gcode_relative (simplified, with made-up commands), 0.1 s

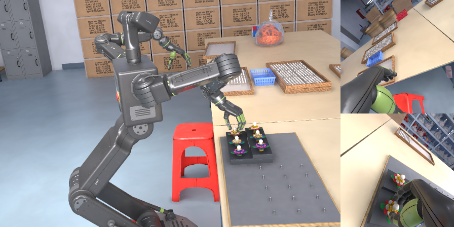R 432 -91 73, 0 0 -100, 88 -48 0, 25, tips 15 27 124, 21 67 125, 4 66 125, -12 67 122, -27 69 109. L 314 457 253, 0 0 -100, -100 0 0, 96, tips 15 12 123, 21 -106 124, 4 -106 125, -13 -107 122, -28 -104 102. Base. Camera -153 -1725 815, 17 92 -35, 97 -21 -9

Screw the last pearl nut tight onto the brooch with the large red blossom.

T1 G91 G1 X0.0 Y0.0 Z0.0 A0.0 B0.0 C0.0 S19.3
T1 M100 (thumb) -0.1 4.4 0.0
T1 M100 (index) 0.0 -5.5 0.0
T1 M100 (middle) 0.0 -4.0 -0.1
T1 M100 (ring) 0.0 -5.2 -0.1
T1 M100 (little) 0.0 -5.2 0.0
